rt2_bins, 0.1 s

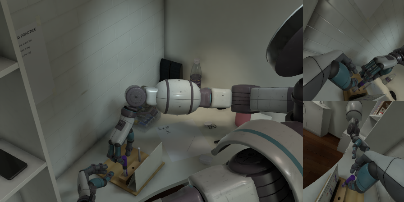R 644 144 152, -4 1 -100, -16 99 1, 27, tips 22 34 154, 34 82 155, 9 82 154. L 615 249 153, 16 -94 -31, -99 -17 -2, 15, tips 21 -40 153, 33 -75 155, 9 -76 155. Base. Camera -236 706 1177, 63 -51 -59, -65 -76 -3

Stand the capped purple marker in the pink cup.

0 128 128 126 128 128 128 195 128 128 128 128 128 128 128 128 128 128 128 128 128 128 128 222 128 128 128 128 128 128 128 128 128 128 128 128
